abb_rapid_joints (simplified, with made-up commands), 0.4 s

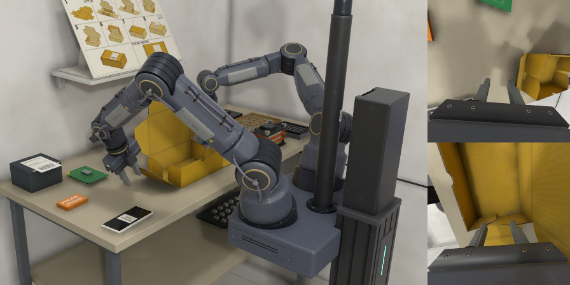R joints 23 54 57 93 -64 77 -33, 497 -122 942, 1 0 -100, 100 -6 1, 50. L joints 26 35 17 93 -4 51 -10, 497 236 929, 5 -44 -90, 0 -90 44, 38. Torso joints 530. Base. Camera -617 1252 1604, 58 -74 -35, -78 -62 2
T_ROB_R: MoveAbsJ [22.6,53.8,57.0,92.9,-63.9,77.2,-32.9], v10, fine, tool0;
T_ROB_R: g_MoveTo 50.5;
T_ROB_L: MoveAbsJ [26.4,35.1,17.2,93.2,-4.1,51.4,-9.6], v10, fine, tool0;
T_ROB_L: g_MoveTo 38.1;
Set_torso [529.8];
Set_base [0.0,0.0,0.0];

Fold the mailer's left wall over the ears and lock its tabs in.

T_ROB_R: MoveAbsJ [22.6,54.4,56.6,92.7,-64.0,77.1,-33.1], v10, fine, tool0;
T_ROB_R: g_MoveTo 51.7;
T_ROB_L: MoveAbsJ [31.5,34.7,25.1,95.9,7.2,47.3,-14.3], v150, fine, tool0;
T_ROB_L: g_MoveTo 66.1;
Set_base [0.0,-0.1,0.0];
